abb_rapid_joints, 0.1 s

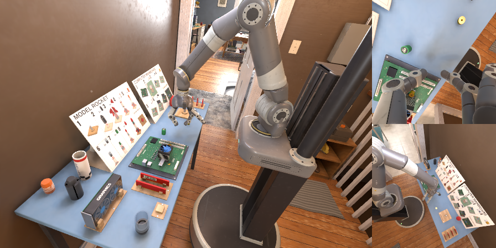R joints -22 24 -34 124 8 46 116, 475 -68 113, -4 -1 -100, -90 -44 4, 32, tips 0 -29 175, 30 121 160, 0 26 178, -30 125 157. Torso joints 735. Base. Camera 283 764 672, 16 -82 -55, -96 -26 11
MoveAbsJ [-21.8,24.3,-34.4,124.3,7.9,45.7,116.0], vmax, fine, tool0;
g_MoveTo 31.9;
Set_thumb [0.0,-28.7,175.4];
Set_index [30.3,120.8,160.5];
Set_middle [0.0,26.5,177.6];
Set_ring [-30.3,124.9,156.6];
Set_torso [734.7];
Set_base [0.0,0.0,0.0];

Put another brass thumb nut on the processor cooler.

MoveAbsJ [-11.6,24.6,-31.7,123.0,5.7,45.1,97.1], vmax, fine, tool0;
g_MoveTo 32.9;
Set_thumb [0.0,-29.8,175.5];
Set_index [30.3,123.9,157.4];
Set_middle [0.0,27.0,177.3];
Set_ring [-30.3,125.0,156.5];
Set_base [-0.1,0.0,0.0];
